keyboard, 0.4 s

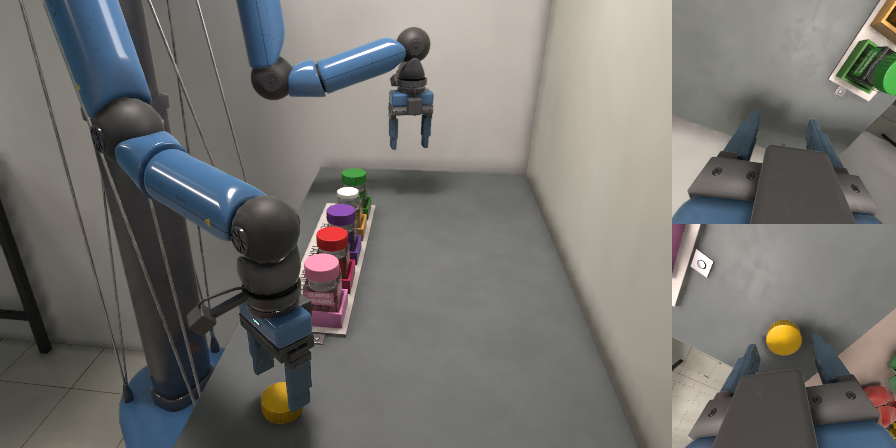R -85 491 519, 0 100 0, 62 0 -78, 74. L 166 399 1209, 0 100 0, -99 0 -11, 66. Base. Camera 541, -1 45 89, 100 2 0

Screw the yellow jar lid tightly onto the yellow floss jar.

R> a1 f27 x34
